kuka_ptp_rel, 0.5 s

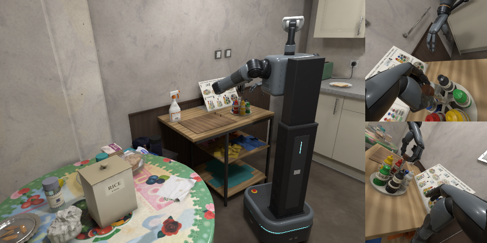R joints 55 26 -22 38 92 -72 -78, 707 -161 135, 7 28 -96, 26 92 29, 96, tips 17 -13 122, 29 106 123, 6 107 125, -18 107 121. L joints 41 45 -55 112 33 -67 46, 578 59 184, 0 1 -100, -92 40 0, 26, tips 17 -25 123, 25 -68 124, 6 -68 124, -13 -41 61. Torso joints 745. Base. Camera -1325 985 762, 91 -18 -37, -21 -98 -5

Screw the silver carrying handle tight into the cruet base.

R: PTP_REL {A1 0.32, A2 -0.18, A3 -0.02, A4 -0.62, A5 0.00, A6 -0.01, A7 -0.24}
R: GRIP(95.5)
L: PTP_REL {A1 10.65, A2 2.37, A3 0.68, A4 -13.93, A5 51.39, A6 5.20, A7 -72.95}
L: GRIP(11.6)
L: SET_thumb({thumb_x 0.0, thumb_y -1.1, thumb_z -0.5})
L: SET_middle({middle_x 0.0, middle_y 1.0, middle_z -0.9})
L: SET_ring({ring_x -0.1, ring_y -1.4, ring_z -2.6})
